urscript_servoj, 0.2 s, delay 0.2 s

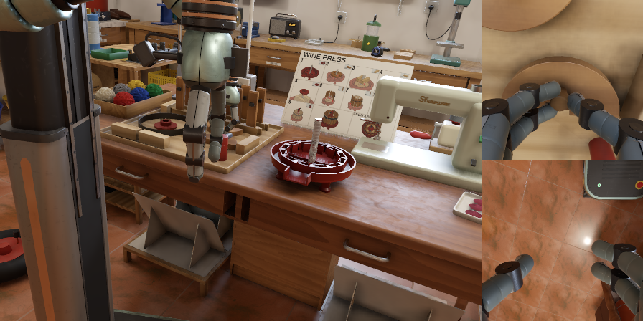R joints -30 6 138 0 -108 -90, 245 -270 278, 0 -9 -100, -5 99 -9, 54, tips 0 -36 145, 12 35 146, -12 35 146. L joints -35 38 80 52 -52 147, 155 462 50, -5 -12 -99, 94 -34 0, 6, tips 0 12 145, 12 -10 146, -12 -12 147. Torso joints 945. Base. Camera 334 -692 470, -9 91 -41, 99 13 8
servoj([-0.5253, 0.1129, 2.4110, 0.0063, -1.8870, -1.5622]) # right
rq_move(145) # right
set_thumb([0.000, -0.036, 0.145]) # right
set_index([0.012, 0.035, 0.146]) # right
set_middle([-0.012, 0.035, 0.146]) # right
servoj([-0.6036, 0.6693, 1.3956, 0.8996, -0.9030, 2.5586]) # left
rq_move(243) # left
set_thumb([0.000, 0.012, 0.145]) # left
set_index([0.012, -0.010, 0.146]) # left
set_middle([-0.012, -0.012, 0.147]) # left
set_torso([0.945])
set_base([0.000, 0.000, 0.0000])

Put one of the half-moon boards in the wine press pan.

servoj([-0.5233, 0.1118, 2.4102, 0.0053, -1.8884, -1.5633]) # right
rq_move(144) # right
set_thumb([0.000, -0.037, 0.145]) # right
servoj([-0.6691, 0.8306, 1.5528, 0.9934, -0.9409, 2.6827]) # left
rq_move(255) # left
set_thumb([0.000, -0.001, 0.138]) # left
set_index([0.012, -0.001, 0.142]) # left
set_middle([-0.012, 0.000, 0.141]) # left
set_base([0.000, 0.000, -0.0001])
